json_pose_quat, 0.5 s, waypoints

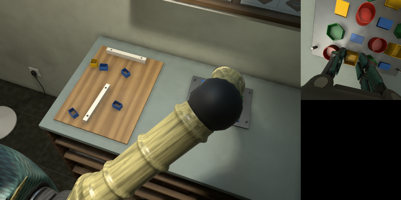R 719 -548 43, 1 0 -100, 2 -100 0, 41. Base. Camera -14 -488 1091, 54 17 -82, 31 -95 1
{"arm": {"position": [0.719, -0.548, 0.043], "rotation": [0.001, 1.000, 0.012, 0.004], "gripper": 0.041}, "base": [0.000, 0.000, 0.000]}

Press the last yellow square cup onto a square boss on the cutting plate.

{"arm": {"position": [0.719, -0.549, 0.059], "rotation": [0.000, 1.000, 0.012, 0.003]}}
